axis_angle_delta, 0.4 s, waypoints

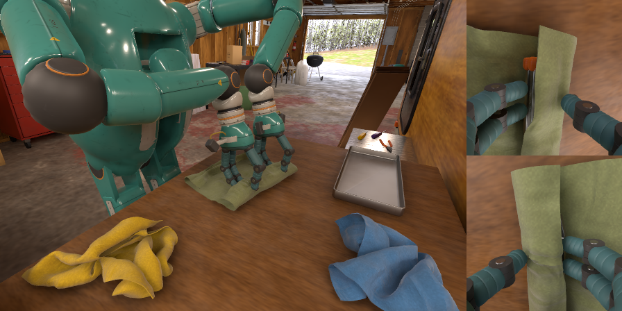R 415 -50 834, 30 0 -96, -94 17 -29, 31, tips 0 -25 146, 12 24 147, -12 24 147. L 439 74 834, 31 0 -95, 94 -18 31, 30, tips 0 24 146, 12 -23 147, -12 -23 147. Base. Camera 655 -511 1138, -47 78 -41, 85 53 3

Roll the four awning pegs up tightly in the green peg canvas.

right position: -0.6 0.1 0.1; rotation: 0.00 -1.00 0.00 8.9; gripper: 0.5; thumb: 0.0 1.7 -0.6; index: 0.0 -1.4 -0.4; middle: 0.0 -1.4 -0.4
left position: -0.6 0.1 0.1; rotation: 0.00 -1.00 0.00 9.0; gripper: 2.1; thumb: 0.0 -0.4 0.0; index: 0.0 0.3 0.0; middle: 0.0 0.4 0.0
base: 0.0 0.0 0.0
